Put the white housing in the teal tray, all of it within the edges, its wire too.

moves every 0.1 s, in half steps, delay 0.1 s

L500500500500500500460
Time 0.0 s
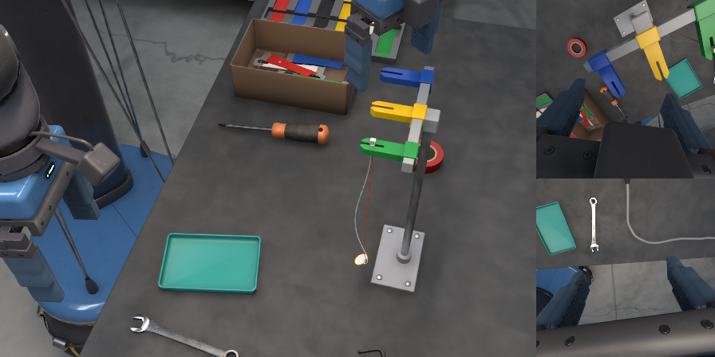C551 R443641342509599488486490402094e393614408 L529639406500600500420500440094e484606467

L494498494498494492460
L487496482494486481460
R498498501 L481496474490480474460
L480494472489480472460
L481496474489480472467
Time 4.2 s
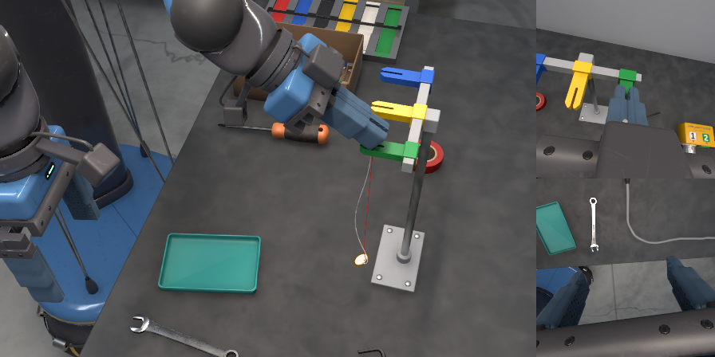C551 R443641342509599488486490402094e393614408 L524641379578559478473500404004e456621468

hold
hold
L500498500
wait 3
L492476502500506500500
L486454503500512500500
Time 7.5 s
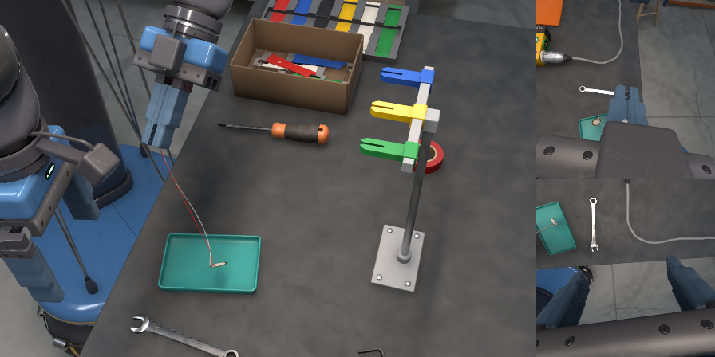C551 R443641342509599488486490402094e393614408 L458649385467564430410500543004e450639496

hold
hold
hold
hold
hold
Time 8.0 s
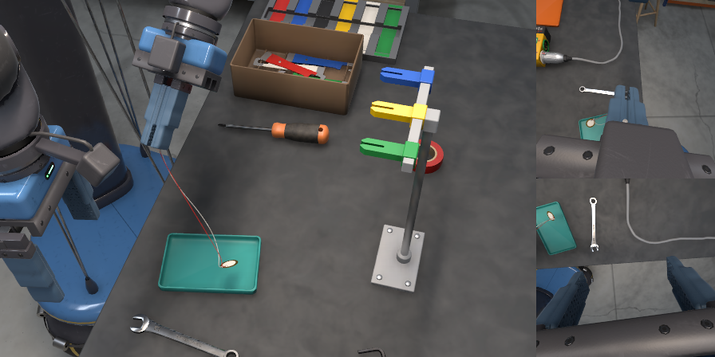C551 R443641342509599488486490402094e393614408 L458649385467564430410500543004e450639496

hold
hold
hold
hold
hold
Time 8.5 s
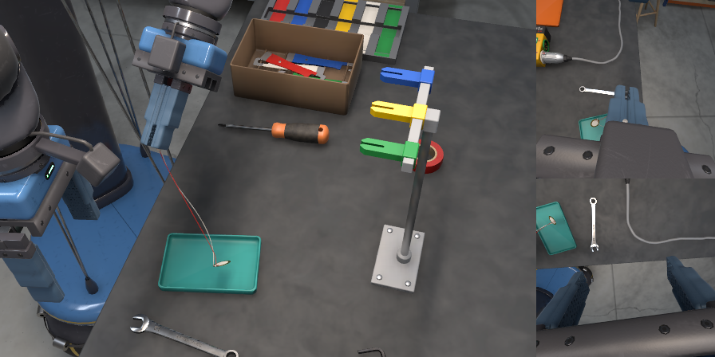C551 R443641342509599488486490402094e393614408 L458649385467564430410500543004e450639496

hold
hold
hold
hold
hold
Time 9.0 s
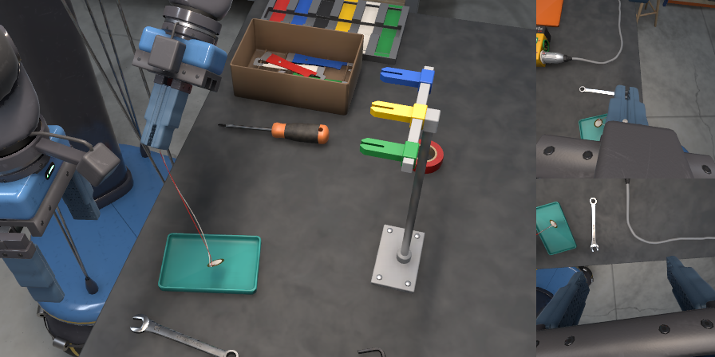C551 R443641342509599488486490402094e393614408 L458649385467564430410500543004e450639496

hold
hold
hold
hold
hold
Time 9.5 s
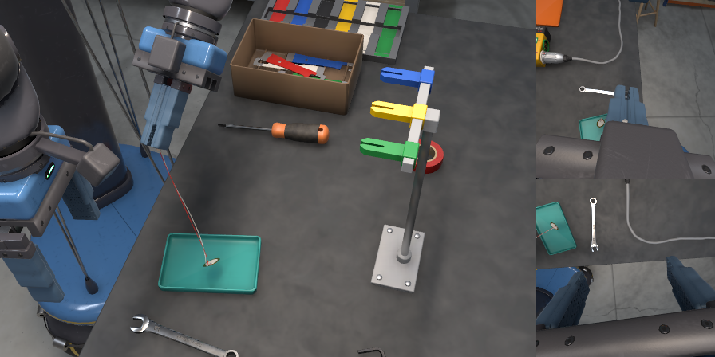C551 R443641342509599488486490402094e393614408 L458649385467564430410500543004e450639496

hold
hold
hold
hold
hold
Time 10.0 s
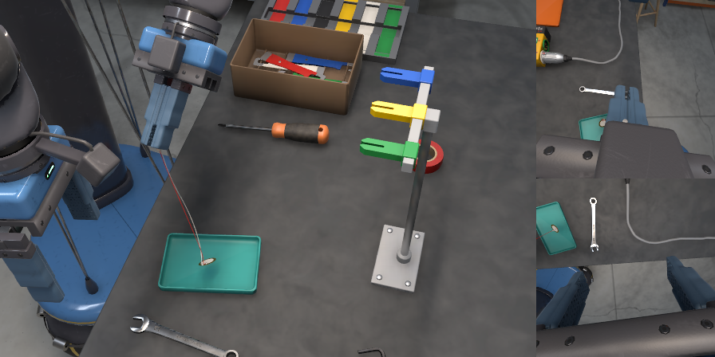C551 R443641342509599488486490402094e393614408 L458649385467564430410500543004e450639496

hold
hold
hold
hold
hold
